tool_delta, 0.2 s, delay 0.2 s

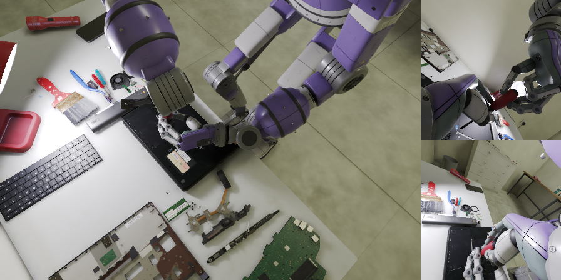R -62 632 410, -1 100 -4, -8 4 100, 11, tips 14 34 123, 23 58 124, 5 63 126, -11 43 56. L -68 681 410, -80 2 60, 60 5 80, 10, tips 16 -30 125, 21 -55 126, 4 -55 125, -9 -35 99. Base. Camera 788, 7 89 45, 100 -8 0

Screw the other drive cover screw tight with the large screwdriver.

R500500503500500499505t501497500i501503500m505503500r500500500 L500500500500500500500t500500500i500500500m500500500r499499501 B500500500
